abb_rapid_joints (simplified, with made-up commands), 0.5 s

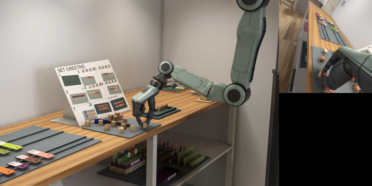R joints 29 1 109 28 -85 -47, 515 -120 891, 0 0 -100, 93 37 0, 6, tips 19 38 148, 21 73 150, 8 53 86, -13 48 76. Torso joints 734. Base. Camera 586 1801 1419, -3 -98 -20, -100 2 1
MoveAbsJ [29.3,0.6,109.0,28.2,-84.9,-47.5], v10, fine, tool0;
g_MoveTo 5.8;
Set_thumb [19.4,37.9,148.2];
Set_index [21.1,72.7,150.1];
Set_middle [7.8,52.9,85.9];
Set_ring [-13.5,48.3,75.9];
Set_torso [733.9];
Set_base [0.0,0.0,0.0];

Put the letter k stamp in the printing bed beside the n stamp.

MoveAbsJ [32.3,2.0,113.9,26.9,-89.9,-42.9], v100, fine, tool0;
g_MoveTo 0.0;
Set_thumb [20.3,43.6,146.8];
Set_index [21.8,67.4,148.7];
Set_middle [7.8,53.1,79.4];
Set_ring [-13.5,49.4,71.1];
Set_base [0.1,0.0,0.0];
